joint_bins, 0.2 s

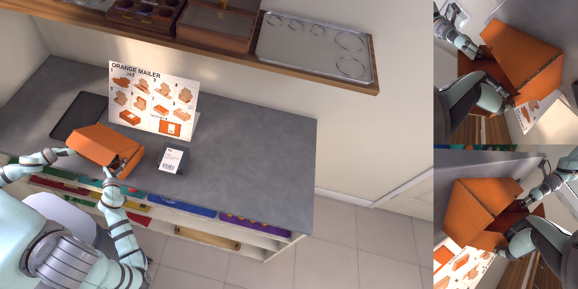R joints 5 25 -47 119 -20 -27 -39, 406 -22 981, 100 1 -6, -1 100 -6, 5, tips 15 24 104, 17 42 103, 4 41 103. L joints -14 31 -22 121 -22 -5 -41, 406 192 968, 98 19 -5, -19 98 -5, 0, tips 11 -28 104, 18 -38 104, 3 -41 103. Torso joints 340. Base. Camera 62 -539 1967, 51 17 -84, 45 -89 9

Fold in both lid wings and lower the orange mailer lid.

108 128 126 136 112 135 125 59 128 125 128 129 137 130 128 137 129 127 128 129 128 128 128 128 0 128 128 128 129 127 128 129 129 127 128 128 128 128
